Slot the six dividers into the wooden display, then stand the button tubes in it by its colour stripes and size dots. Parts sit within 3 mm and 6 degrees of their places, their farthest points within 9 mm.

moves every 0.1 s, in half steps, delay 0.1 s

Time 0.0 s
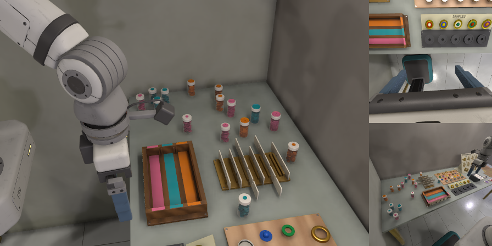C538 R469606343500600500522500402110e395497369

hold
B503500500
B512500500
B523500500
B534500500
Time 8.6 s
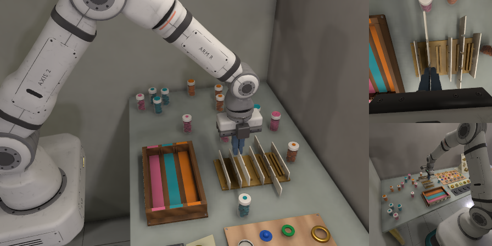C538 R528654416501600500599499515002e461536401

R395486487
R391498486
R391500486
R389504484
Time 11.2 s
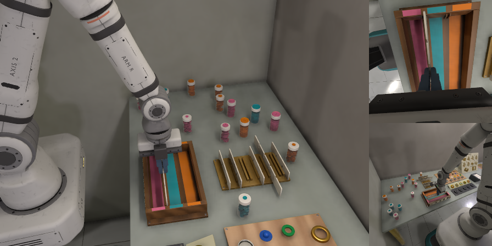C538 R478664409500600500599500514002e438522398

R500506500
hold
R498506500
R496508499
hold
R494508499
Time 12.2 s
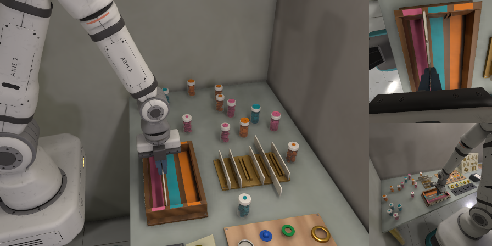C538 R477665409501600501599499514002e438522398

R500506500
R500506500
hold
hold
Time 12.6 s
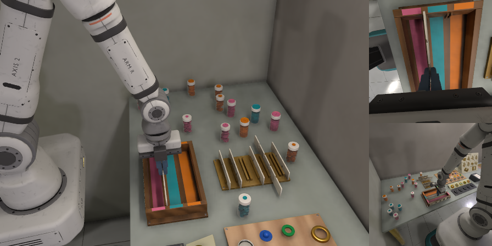C538 R477666409500600501599500514002e439522398

R500518500
R500532500
R500536500
R498528500
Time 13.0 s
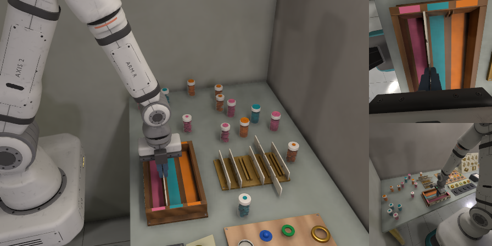C538 R478669409500600500599500514002e442524399

R498518500
hold
hold
R500500500
hold
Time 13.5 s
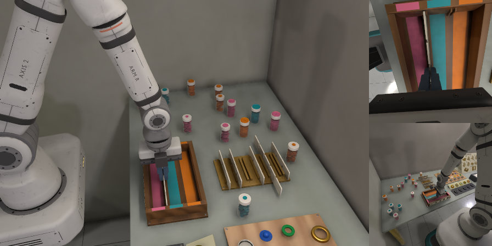C538 R477671409500600500599500514002e445525400

hold
hold
R500500500500500500513
hold
hold
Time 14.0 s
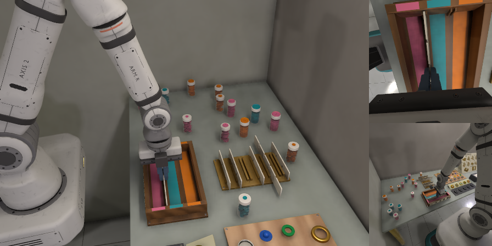C538 R477671409500600500599500514002e445525400

hold
hold
R500486500
R502468500
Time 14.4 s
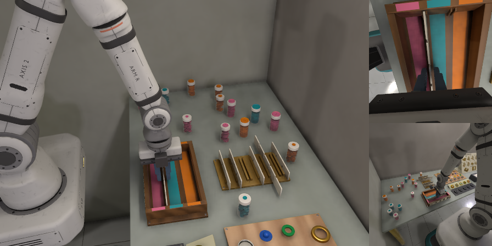C538 R477671409500600500599500514015e445525400

R514440502
R533418503500500500503
R564426509
R589452511
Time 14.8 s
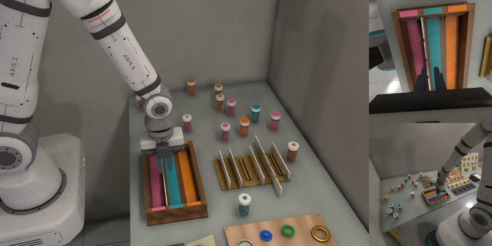C538 R481661410500600500599500514015e436521397

R607482515
R613494516
R613500516
R615500515500500498500
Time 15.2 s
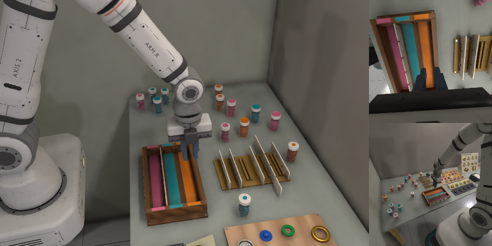C538 R503654413499600500599501514018e446526399

R615500515
R613500516
R613502516
R613504516
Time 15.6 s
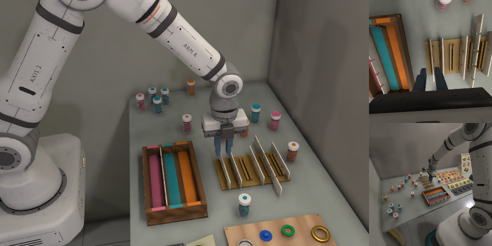C538 R523654416500600500599500514018e456533400

R611510516
R609516514
R587524512
R558528508
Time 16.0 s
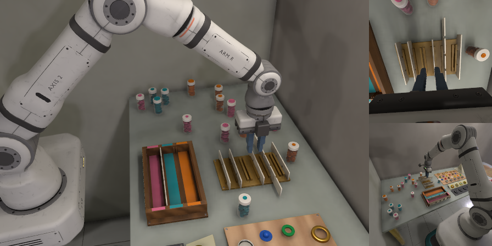C538 R548657419499600500599501514018e473549403

R527520504
hold
R502502500
hold
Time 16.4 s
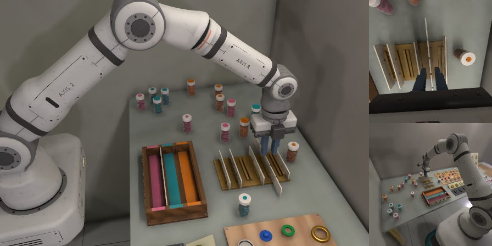C538 R553660420500600500599500514018e476553403

hold
R498512500
R498524500
R498538500
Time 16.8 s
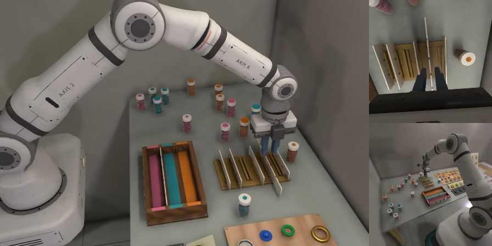C538 R553661420500600500599500514018e476553403

R500544500
R498542500
R500532500
R500516500
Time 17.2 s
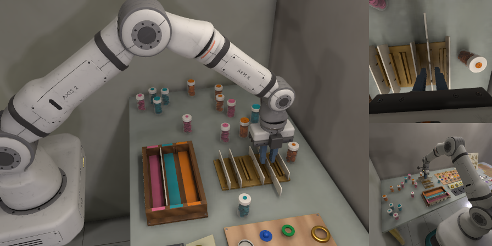C538 R553670420500600500599500514018e479557404

hold
hold
R500498500500500500482
hold
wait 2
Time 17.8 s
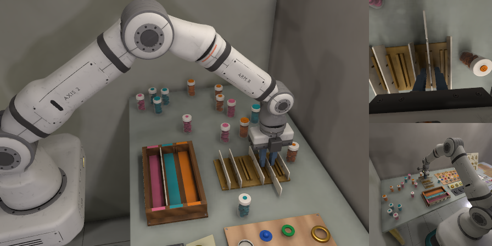C538 R553672420500600500599500514018e479558404

hold
hold
hold
hold
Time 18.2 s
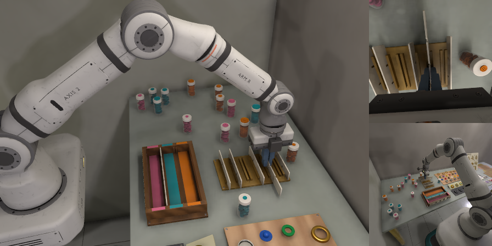C538 R553672420500600500599500514003e479558404

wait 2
R498480500
R492458499
R475432498
R452420493
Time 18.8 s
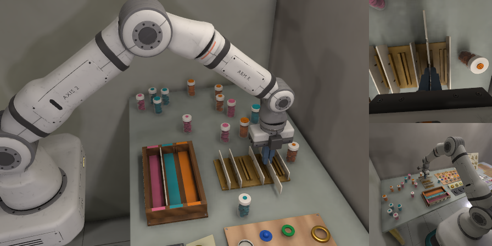C538 R552666420500600500599500514002e476553403

R426430489
R405452486
R393478485
R389492486
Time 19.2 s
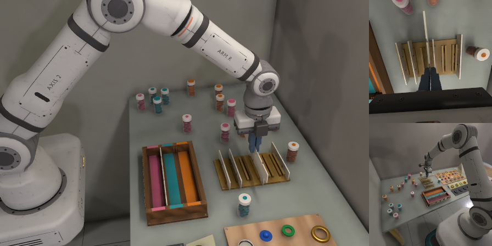C538 R540655418501600500599499514002e466541402

R387498484
R389500484
R389502484
R389506484
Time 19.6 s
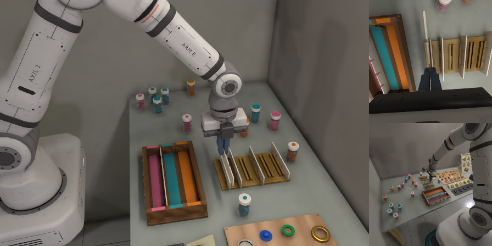C538 R515654414500600500599499514002e449528399

R390512484
R397518485
R422524489
R450526493
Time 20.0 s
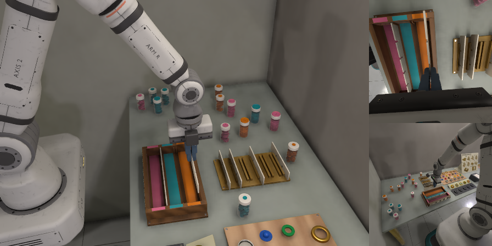C538 R496656411500600500599500514002e441523398

R477520497
hold
hold
hold
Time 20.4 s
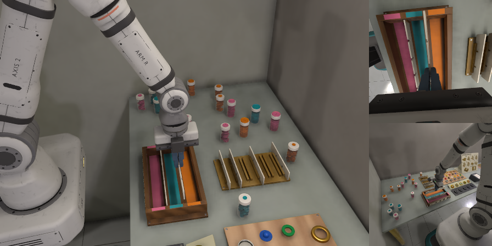C538 R489660411500600500599500514002e440523398

hold
R502506500
R502512502
R502516502
R500514502
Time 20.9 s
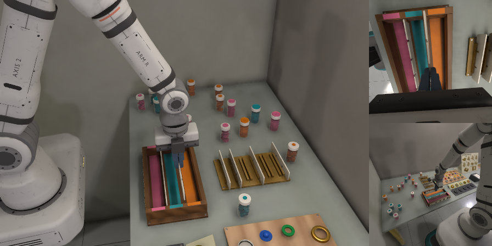C538 R489661411500600500599500514002e441523398

R500512500
R500510500
hold
hold
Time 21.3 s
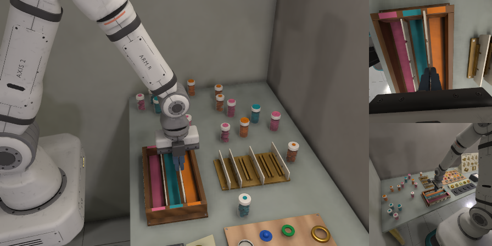C538 R489664411500600500599500514002e444524399

hold
R500504500
R500508500
R498508500
hold
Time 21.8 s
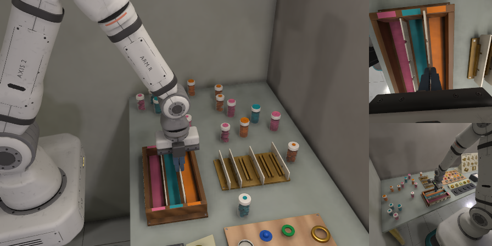C538 R489664411500600500599500514002e444525399

R496506501
R494506499
hold
R492506499
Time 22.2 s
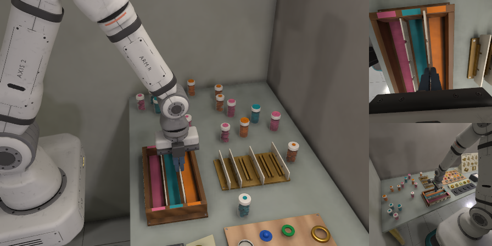C538 R489664411501600500599499514002e444525399

R492508499
R492508499
R496506499
R500506500
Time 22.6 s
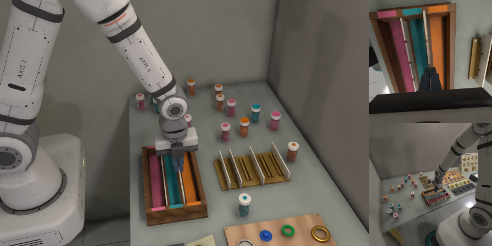C538 R489665411501600501599499514002e444525399

hold
hold
R500502500
hold
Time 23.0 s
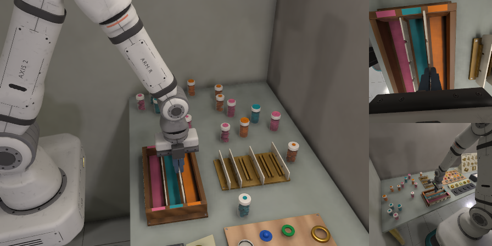C538 R489666411500600500599500514002e445525399

hold
R500516500
R500530500
R500536500
R500530500
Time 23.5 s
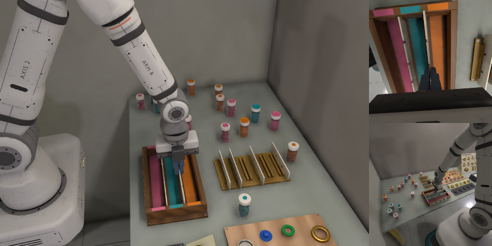C538 R489668411500600500599500514002e447527400

R500518500
hold
hold
R500500500
hold
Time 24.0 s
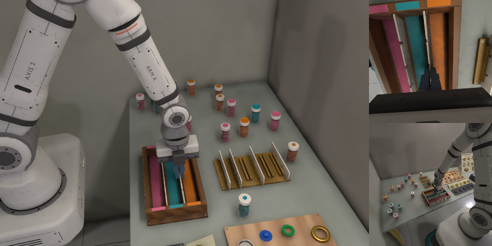C538 R489671411500600500599500514002e450528400

hold
hold
R500500500500500500513
hold
hold
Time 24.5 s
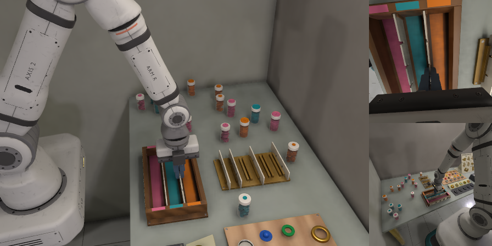C538 R489671411500600500599500514002e450528400

hold
R500494500
R500480500
R506458501
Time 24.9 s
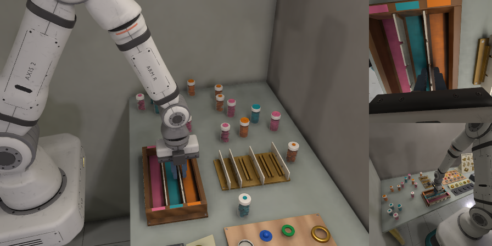C538 R489671411500600500599500514015e450528400

R523432505
R548426507500500500503
R578446511
R599476516
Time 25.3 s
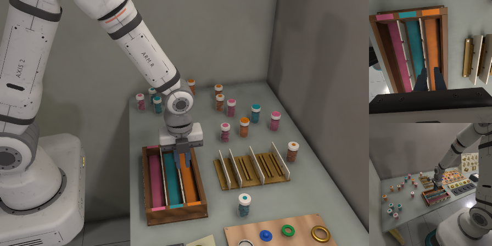C538 R493660412500600500599500514017e443524398

R610494518500498500500
R610500518500498500500
R610500516
R611500516
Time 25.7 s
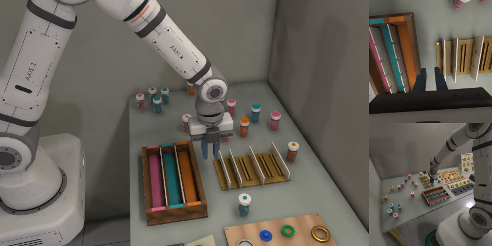C538 R514657415500600500599500515018e452530400

R611500516500498498500
R610500518
R610502518
R610504518
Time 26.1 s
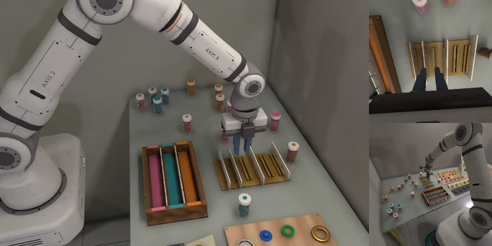C538 R539657419500600500599500516018e468543403

R610508516
R597512516
R574518511
R546516507
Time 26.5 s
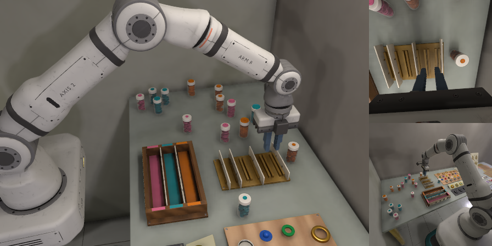C538 R559659422499600500599501516018e480558405

R521510503
hold
hold
hold
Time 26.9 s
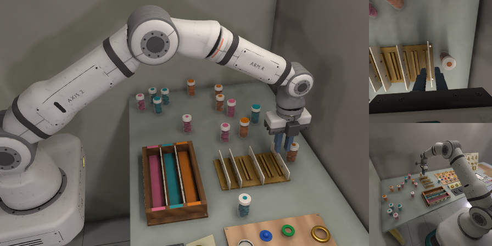C538 R564661423500600500599500516018e481561405

R498510500
R498524500
R498538500
R500542500
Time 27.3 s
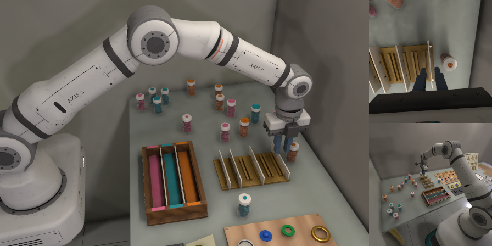C538 R563663423500600500599500516018e482562405

R500540500
R500530500
R500516500
hold
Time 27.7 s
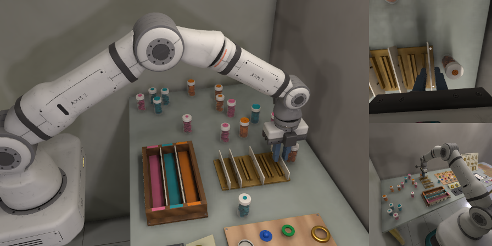C538 R563671423500600500599500516018e484566406

hold
R500498498500502500482
hold
hold
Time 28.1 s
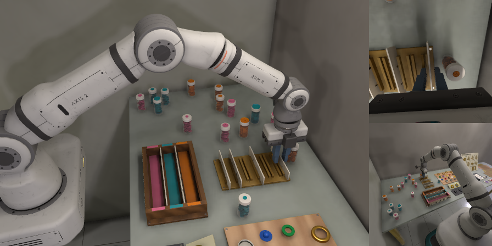C538 R563671423500600500599500515017e484566406

hold
hold
hold
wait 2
R498478500
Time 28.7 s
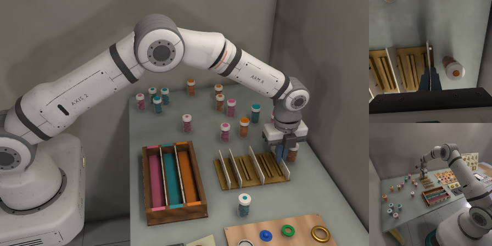C538 R563671423500600500599500515002e484566406

R496458501
R482440503500508500500
R464442501500516500500
R444460502500528500500
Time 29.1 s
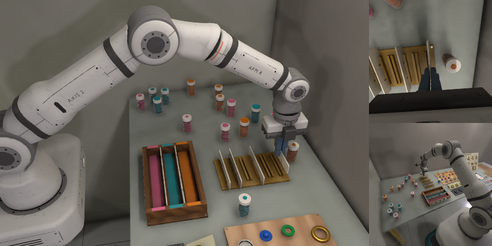C538 R560662423500600500599500510002e480559405

R432484504500536502500
R426500505500540502500
R428500505500540500500
R426498503500540500500
